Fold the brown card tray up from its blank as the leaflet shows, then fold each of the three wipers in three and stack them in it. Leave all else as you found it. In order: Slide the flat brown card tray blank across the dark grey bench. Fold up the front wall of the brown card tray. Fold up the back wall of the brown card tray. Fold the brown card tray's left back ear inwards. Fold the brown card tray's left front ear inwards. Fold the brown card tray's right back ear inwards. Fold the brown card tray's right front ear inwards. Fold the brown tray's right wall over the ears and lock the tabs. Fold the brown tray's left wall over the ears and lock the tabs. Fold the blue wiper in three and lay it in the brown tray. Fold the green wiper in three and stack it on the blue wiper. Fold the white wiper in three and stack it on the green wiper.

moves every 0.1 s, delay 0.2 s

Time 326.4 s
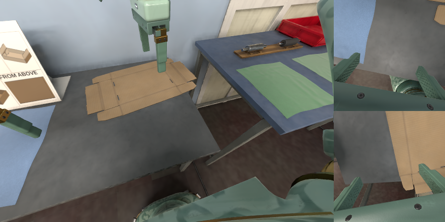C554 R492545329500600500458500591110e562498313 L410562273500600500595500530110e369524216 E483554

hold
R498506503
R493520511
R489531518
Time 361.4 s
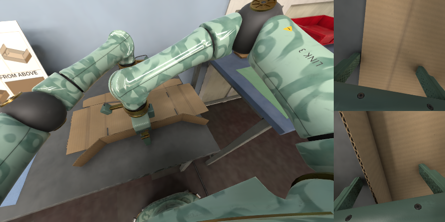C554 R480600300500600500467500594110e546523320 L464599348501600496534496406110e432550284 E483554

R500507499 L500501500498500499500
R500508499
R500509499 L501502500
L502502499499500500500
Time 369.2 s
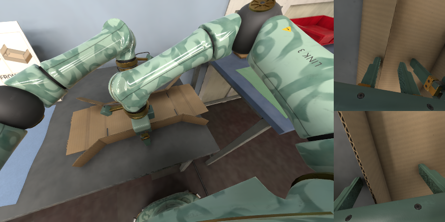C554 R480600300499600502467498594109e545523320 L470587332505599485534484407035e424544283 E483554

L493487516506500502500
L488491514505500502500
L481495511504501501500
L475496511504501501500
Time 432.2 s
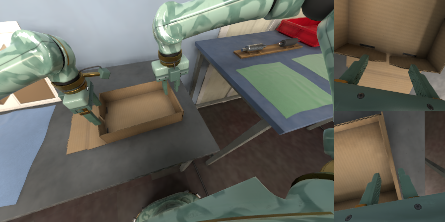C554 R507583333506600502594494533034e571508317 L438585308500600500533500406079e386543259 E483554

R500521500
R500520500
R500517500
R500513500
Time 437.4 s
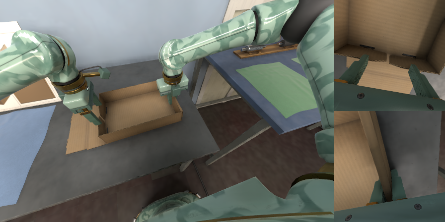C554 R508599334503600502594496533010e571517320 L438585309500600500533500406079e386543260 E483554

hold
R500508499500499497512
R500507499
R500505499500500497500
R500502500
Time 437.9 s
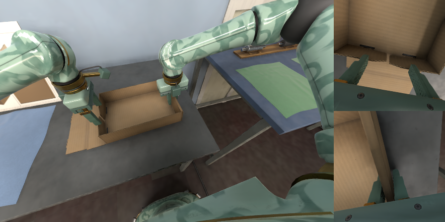C554 R508600333504600502594495533021e571517320 L438585309500600500533500406079e386543260 E483554

R500500500
R499498500
R499496500
R500496500
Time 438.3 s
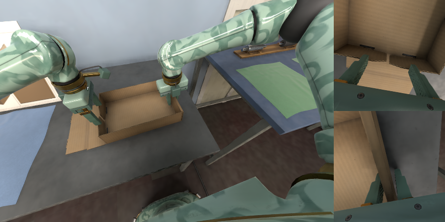C554 R508599333506600502594494533022e570517319 L438585308500600500533500406079e386543259 E483554

hold
hold
hold
R500491500499500501500
R500481500499500502503
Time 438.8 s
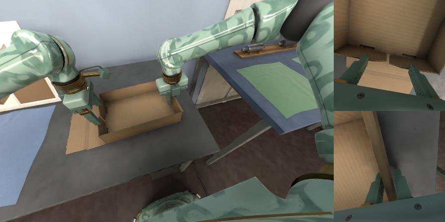C554 R508598333506600502594494533022e570516319 L438585308500600500533500406079e387543259 E483554

R500478500499500502500
R500479500499500502500
R500481500
R500484500500500501503
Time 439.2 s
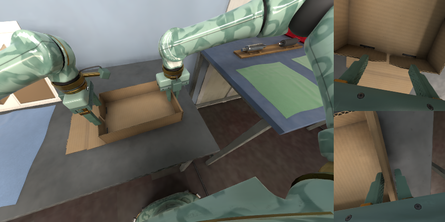C554 R508590333503600501594497533022e574512318 L438585308500600500533500406079e386543259 E483554

R500485500499500502500
R500486500499500502475
R499490500
R499495499
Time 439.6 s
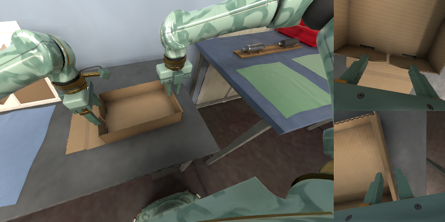C554 R508583333500600500594500533025e576509316 L438585308500600500533500406079e386543259 E483554

R499499499
hold
R500504500
R500507500
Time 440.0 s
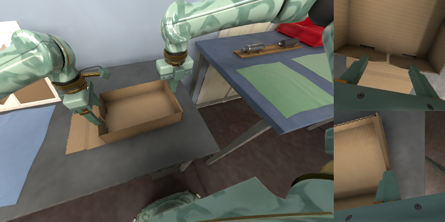C554 R508581333500600500594500533000e576508316 L438585308500600500533500406079e386543259 E483554

R500507500
R500505500
R500504500
R500505500
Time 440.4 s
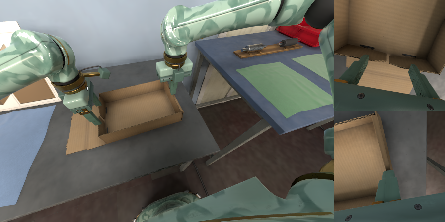C554 R508584333500600500594500533000e575510317 L438585308500600500533500406079e386543259 E483554

R500507500
R500509500
R500511500
R500512500e497501501
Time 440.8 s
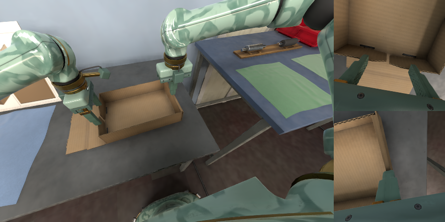C554 R508584333500600500594500533000e575510317 L438585309500600500533500406079e386543260 E483554

Re497501501
hold
hold
R501507500 L499496500
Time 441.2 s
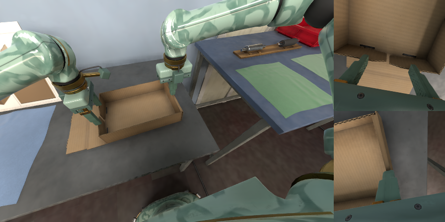C554 R508584334500600500594500533000e575509317 L438585309500600500533500406079e386543260 E483554

R501502500 L498489499
R500496500 L496487499500497500500
R499491500 L495490498500494500500
R495491498500502500500 L494495497500491500500
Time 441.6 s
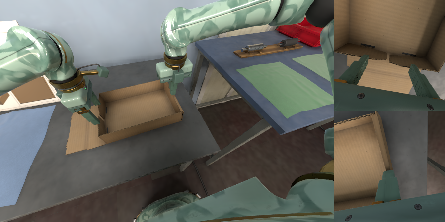C554 R508583333500600499594500533000e575508316 L437582308500600500534500406080e386540259 E483554

R490495496500505500500 L494499497500489500500
R487498496500507500500 L493500498500489500500
R487499495500508500500 L492500498500488500500
R486499494500508500500 L492500497500487500500
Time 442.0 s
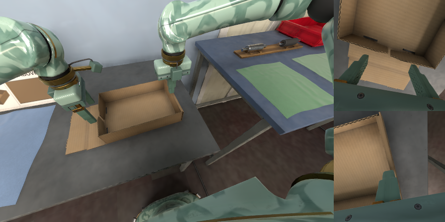C554 R505581332500600499596500528000e572506316 L435581307500600500547500412080e384538256 E483554

R485499495500508500500 L491500496500487501500
R485503495500508500500 L491499497500487500500
R487508494500508500500 L492499497500486500500
R488511494500508500500 L491500496500485500500
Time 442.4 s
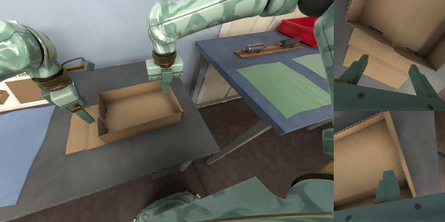C554 R498581330500600499599500516000e565505316 L431581306500600500564500423080e382536253 E483554

R488511495500509500500 L491500497500485500497
R488510495500509500500 L490501497500485500500
R487510494500508501500 L490502496500485500500
R488510494500508501500 L492503496500485499500
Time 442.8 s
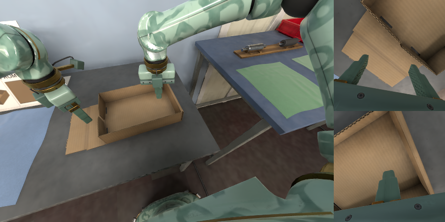C554 R493585328501600499600499502000e558505316 L427581305500600500580500440077e379535250 E483554

R488510495500508500500 L492503496500485499496
R489510495500508500500 L491504496500485499500
R489510495500507500500 L491504496500485499500
R489509496501507500500 L492504496500485499500
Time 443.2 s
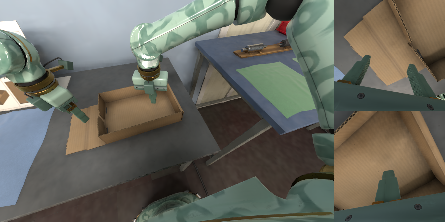C554 R487590326500600499599499490000e552507316 L423582303502600500592499460073e377535246 E483554

R491508496501507500500 L492503496500485499496
R494509496500505501500 L492503496500485499500
R496510497 L492503496500486499500
R499511499500501500500 L493504496500486499500
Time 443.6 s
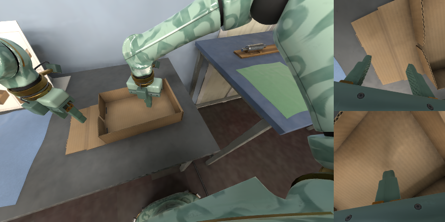C554 R483594324501600500598499480000e547508316 L419584302503600501598497482069e375535242 E483554

R500510500 L493503497500487499496
R500507500 L493503497500487499500
R500504499 L493504497500488500500
R500503499 L495508497499489500500
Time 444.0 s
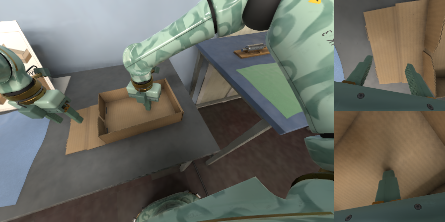C554 R482599324500600499598499478000e546511317 L415586300505600501600495504065e373535239 E483554

R500503499 L498512498499489499500
R500505499 L498514499500490499500
R500506499 L498513500500491499500
R500507499 L499512500500492499500
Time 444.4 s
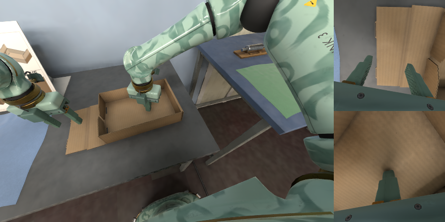C554 R482600324500600500598500478000e545511317 L414590300506600501597494522065e373537237 E483554

R500508499 L499510500500493499500
R500509499 L499506499
L499502500500499500500
hold
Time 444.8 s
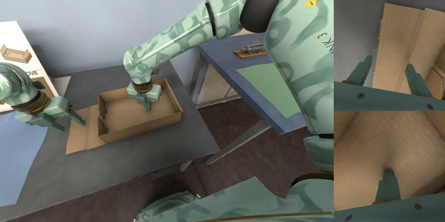C554 R482600324500600500598500478000e545511317 L413595300507600502594493533065e372539236 E483554

hold
hold
L501504501
L503508501
L503509501
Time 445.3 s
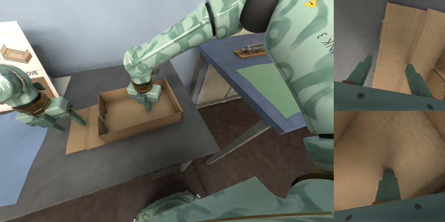C554 R482600324500600500598500478000e545511317 L413595300507600502594493533065e372539237 E483554

L502507501
L501504501
hold
L501501501
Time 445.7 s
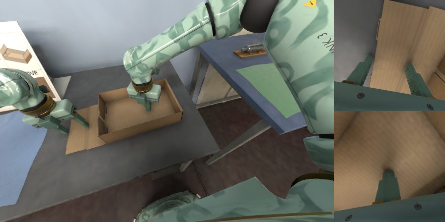C554 R482600324500600500598500478000e545511317 L414599300507600502594493533065e373540237 E483554

L503501502
L504501502
L504500502
L503499502
